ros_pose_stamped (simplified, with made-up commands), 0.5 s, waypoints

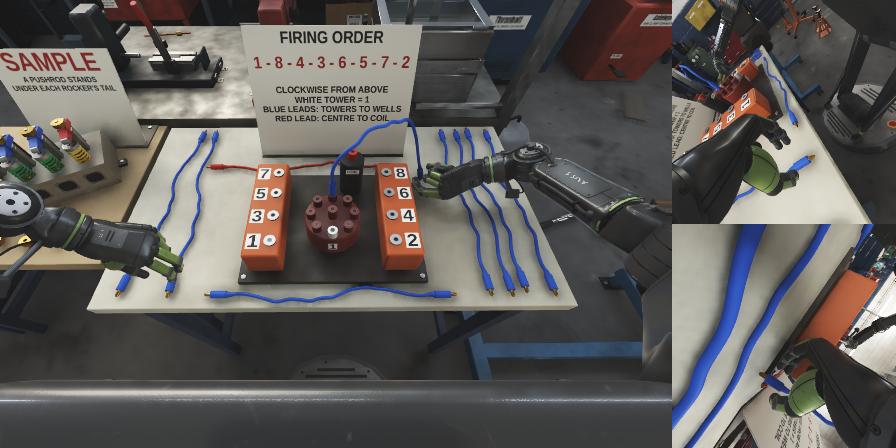R 580 -224 898, 72 60 -34, -69 66 -29, 37, tips 15 21 124, 24 72 126, 7 73 125, -10 41 66, -21 39 60. L 303 345 923, 0 -1 -100, -2 100 -1, 40, tips 15 -20 124, 24 -74 125, 6 -75 125, -10 -40 66, -22 -39 60. Base. Head 0 57. Camera 92 1 1429, 54 0 -84, 0 -100 0
right_pose: {position: {x: 0.5798, y: -0.2243, z: 0.8983}, orientation: {x: -0.398, y: 0.717, z: 0.107, w: 0.563}}
right_gripper: {position: 0.0366}
right_thumb: {thumb_x: 0.0147, thumb_y: 0.0206, thumb_z: 0.1244}
right_index: {index_x: 0.0241, index_y: 0.0717, index_z: 0.1257}
right_middle: {middle_x: 0.0066, middle_y: 0.0727, middle_z: 0.1252}
right_ring: {ring_x: -0.0097, ring_y: 0.0405, ring_z: 0.0663}
right_little: {little_x: -0.0210, little_y: 0.0389, little_z: 0.0598}
left_pose: {position: {x: 0.3028, y: 0.3448, z: 0.9230}, orientation: {x: -0.012, y: 1.000, z: -0.003, w: 0.001}}
left_gripper: {position: 0.0396}
left_thumb: {thumb_x: 0.0146, thumb_y: -0.0198, thumb_z: 0.1241}
left_index: {index_x: 0.0240, index_y: -0.0740, index_z: 0.1252}
left_middle: {middle_x: 0.0059, middle_y: -0.0747, middle_z: 0.1249}
left_ring: {ring_x: -0.0097, ring_y: -0.0404, ring_z: 0.0659}
left_little: {little_x: -0.0217, little_y: -0.0389, little_z: 0.0598}
base: {forward: 0.0000, left: 0.0000, turn_left: 0.000}
head: {pan: 0.000, tilt: 0.999}

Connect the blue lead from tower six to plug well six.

right_pose: {position: {x: 0.5889, y: -0.2196, z: 0.8946}, orientation: {x: -0.391, y: 0.739, z: 0.100, w: 0.539}}
right_gripper: {position: 0.0191}
right_thumb: {thumb_x: 0.0148, thumb_y: 0.0289, thumb_z: 0.1245}
right_index: {index_x: 0.0242, index_y: 0.0611, index_z: 0.1258}
right_middle: {middle_x: 0.0066, middle_y: 0.0632, middle_z: 0.1253}
right_ring: {ring_x: -0.0097, ring_y: 0.0406, ring_z: 0.0665}
right_little: {little_x: -0.0207, little_y: 0.0388, little_z: 0.0597}
left_pose: {position: {x: 0.3027, y: 0.3450, z: 0.9230}, orientation: {x: -0.012, y: 1.000, z: -0.004, w: 0.001}}
left_thumb: {thumb_x: 0.0147, thumb_y: -0.0196, thumb_z: 0.1241}
left_index: {index_x: 0.0232, index_y: -0.0746, index_z: 0.1249}
left_middle: {middle_x: 0.0058, middle_y: -0.0749, middle_z: 0.1250}
left_ring: {ring_x: -0.0098, ring_y: -0.0404, ring_z: 0.0659}
left_little: {little_x: -0.0215, little_y: -0.0389, little_z: 0.0599}
